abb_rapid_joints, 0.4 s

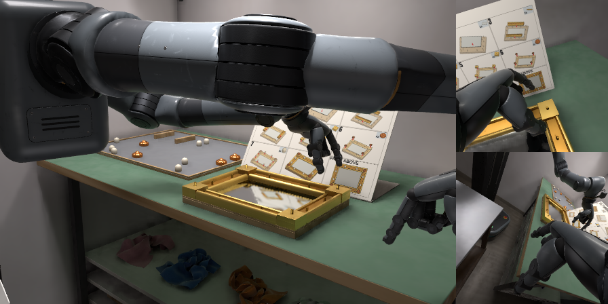R joints 33 87 -38 70 128 -94 -105, 456 -527 103, -1 1 -100, -10 100 1, 71, tips 17 -13 122, 29 105 124, 6 43 75, -13 40 67. L joints 56 8 -55 76 17 -78 98, 657 -125 100, 9 -37 -93, -92 -38 6, 49, tips 17 -2 123, 28 -91 125, 6 -44 75, -13 -40 66. Torso joints 626. Base. Camera -112 -860 393, 53 81 -25, 84 -55 1
T_ROB_R: MoveAbsJ [33.3,86.6,-38.0,70.2,128.0,-94.3,-104.5], vmax, fine, tool0;
T_ROB_R: g_MoveTo 70.5;
T_ROB_R: Set_thumb [17.0,-12.8,121.9];
T_ROB_R: Set_index [29.0,105.1,123.8];
T_ROB_R: Set_middle [5.6,43.4,75.1];
T_ROB_R: Set_ring [-13.1,39.9,66.7];
T_ROB_L: MoveAbsJ [56.3,8.5,-55.4,75.7,17.4,-77.5,97.9], vmax, fine, tool0;
T_ROB_L: g_MoveTo 49.1;
T_ROB_L: Set_thumb [17.0,-1.7,122.9];
T_ROB_L: Set_index [27.6,-90.7,125.1];
T_ROB_L: Set_middle [5.6,-43.9,74.8];
T_ROB_L: Set_ring [-13.1,-40.2,66.2];
Set_torso [626.2];
Set_base [0.0,0.0,0.0];

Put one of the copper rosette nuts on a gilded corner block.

T_ROB_R: g_MoveTo 69.9;
T_ROB_R: Set_thumb [17.1,-12.5,122.1];
T_ROB_R: Set_index [28.8,104.8,123.8];
T_ROB_R: Set_middle [5.6,43.4,75.0];
T_ROB_R: Set_ring [-13.1,39.9,66.6];
T_ROB_L: MoveAbsJ [46.9,28.0,-51.9,98.2,27.7,-73.6,78.5], vmax, fine, tool0;
T_ROB_L: g_MoveTo 28.6;
T_ROB_L: Set_thumb [17.2,-15.1,110.7];
T_ROB_L: Set_index [26.6,-78.6,112.7];
T_ROB_L: Set_middle [5.6,-43.8,74.9];
T_ROB_L: Set_ring [-13.3,-39.9,66.0];
